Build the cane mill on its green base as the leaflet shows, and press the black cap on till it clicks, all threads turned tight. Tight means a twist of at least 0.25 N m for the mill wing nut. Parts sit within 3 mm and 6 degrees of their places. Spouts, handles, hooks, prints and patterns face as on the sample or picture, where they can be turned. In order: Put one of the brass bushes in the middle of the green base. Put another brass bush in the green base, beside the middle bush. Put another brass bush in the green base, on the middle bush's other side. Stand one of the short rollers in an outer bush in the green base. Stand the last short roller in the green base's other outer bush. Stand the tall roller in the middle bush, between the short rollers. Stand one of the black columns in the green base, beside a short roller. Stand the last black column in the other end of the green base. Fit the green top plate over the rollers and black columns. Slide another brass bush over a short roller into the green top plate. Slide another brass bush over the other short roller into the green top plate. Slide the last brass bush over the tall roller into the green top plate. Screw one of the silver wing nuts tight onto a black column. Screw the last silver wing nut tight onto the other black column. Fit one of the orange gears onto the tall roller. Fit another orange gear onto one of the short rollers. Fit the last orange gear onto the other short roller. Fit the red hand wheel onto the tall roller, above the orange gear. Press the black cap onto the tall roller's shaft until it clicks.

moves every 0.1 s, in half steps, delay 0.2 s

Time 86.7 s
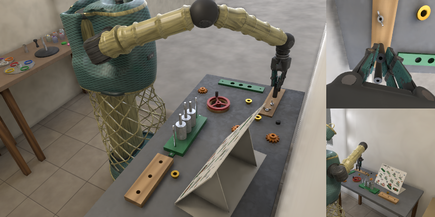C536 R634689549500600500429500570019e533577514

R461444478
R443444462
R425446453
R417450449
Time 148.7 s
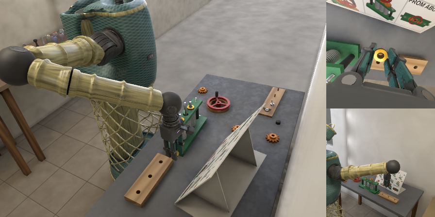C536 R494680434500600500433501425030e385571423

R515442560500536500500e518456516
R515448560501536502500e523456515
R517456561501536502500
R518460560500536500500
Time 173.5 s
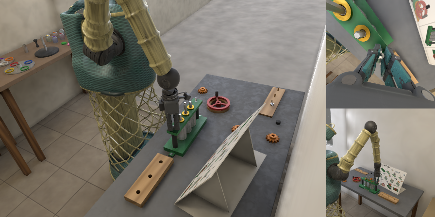C536 R493677463500600501489501401012e452508482

R502496499498500501500
hold
R502496499498498501536
hold
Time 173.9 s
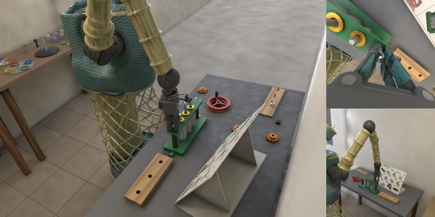C536 R493677463500600501481501402012e453508483

hold
hold
R500500503500498500500
R498500501500468500500e478504479
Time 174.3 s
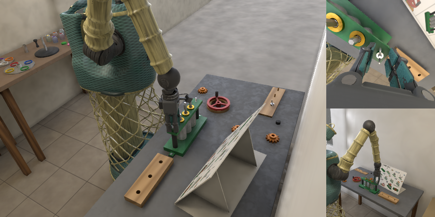C536 R493677462499600501482501402048e453507484

R498500501500426500500
R499500498500400500500
R500500500500394500500e443518443
R501500502500394500500
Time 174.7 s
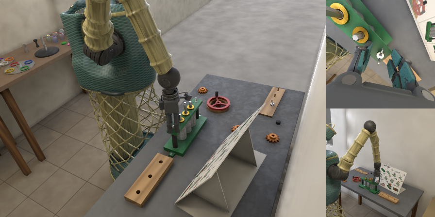C536 R493677463499600501518501402048e447509478

R500500500500394500500e437528436
R500500500500394500500
R500500500500396500500e431540432
R498500501500396500500
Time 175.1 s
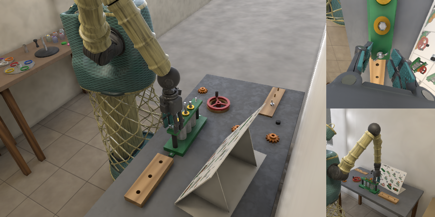C536 R493677463500600501583501444048e433514464

R500500500500394500500e437548436
R501500502501394502500e439552439
R501500502501394502500e446552444
R500500503500394500500e449550451
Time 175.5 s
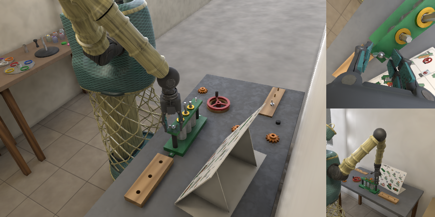C536 R493677462500600501598500520048e419525450

R500500503500394500500e456548456
R498500501500394500500e460548461
R500500500500394500500e464546465
R501500502500394500500
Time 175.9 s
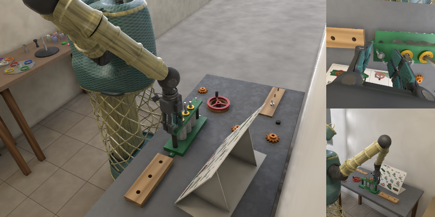C536 R493677463499600501554500584048e409535440

R501500502500394500500e474542472
R501500502500394500500
R500500500500394500500e475540476
R498500501500394500500
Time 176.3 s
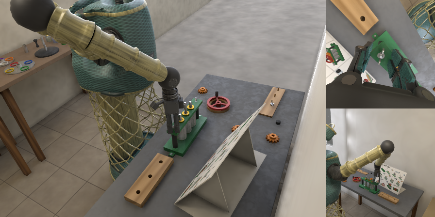C536 R493677462499600501468499595048e403544434

R500500503500394500500e479536481
R501500502500394500500
R501500502500394500500e483532483
R500500500500394500500
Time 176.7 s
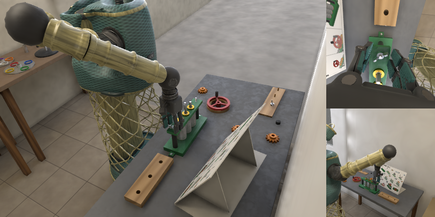C536 R493677463499600501415499553048e399552430

R498500501500394500500e486528486
R500500500500394500500
R501500502500394500500e488526489
R501498502500424500500
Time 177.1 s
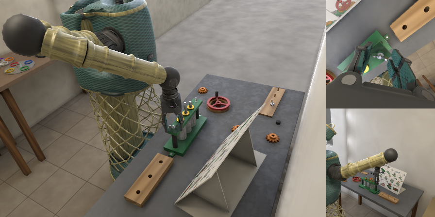C536 R493677463499600501403500476048e396557427

R500500503500468500500
hold
R501500502500500500460
R500498500500500500460
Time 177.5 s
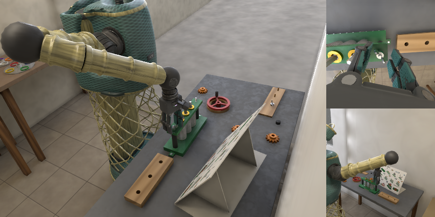C536 R493677463500600500422500437048e395560426

R500498500500500500460
R498500501501502502468
hold
R500500500500500500500
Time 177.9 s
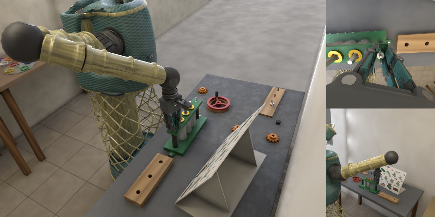C536 R493677463500600501422500437013e395560426

R500500500500502500500
R500500500498532501500
R500500500498574501500e508484506
R500500500500600500500
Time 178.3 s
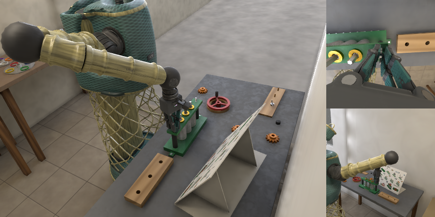C536 R493677463499600501420500440012e396559427

R499500498500606500500e509476511
R499500498498606501500e515472511
R500500500498606501500
R500500500498606501500e517470514
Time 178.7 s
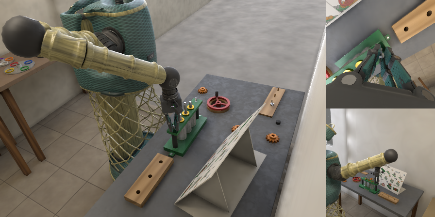C536 R493677463500600501400500507012e397554429

R500498500498606501500
R499498498498606501500e518466519
R499498498498606501500
R499498498498606501500e523462522
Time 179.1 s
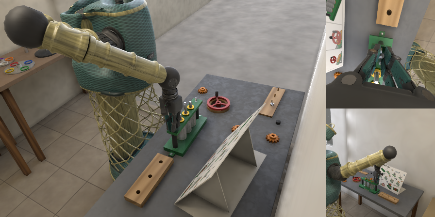C536 R493677463500600501435499576012e401548432

R500498500498606501500
R499498498500608500500e528458528
R499498498500608503500e530458530
R499498498500606503500
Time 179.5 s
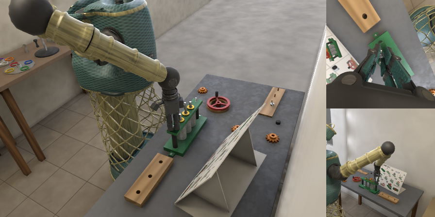C536 R493677463500600501508499600012e406539437

R499498498498606501500e539452538
R500498500498606501500
R499498498498606501500e547448547
R499498498498606501500
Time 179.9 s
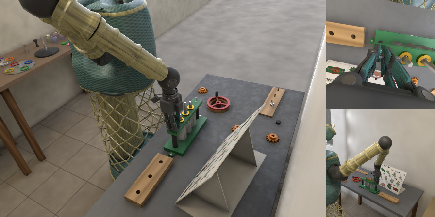C536 R493677463500600501577499564012e414530445

R499496498498606501500e557448557
R499496498498606501500
R500496500498606501500e563452564
R500496500500606503500
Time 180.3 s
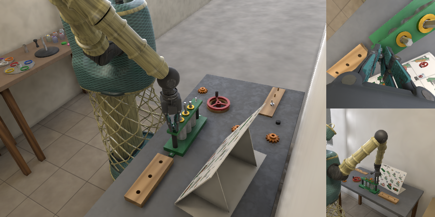C536 R493677463500600501600500491012e426519456

R500496500500606503500
R500496500498606501500e566466568
R500496500498606501500
R500496500498606501500
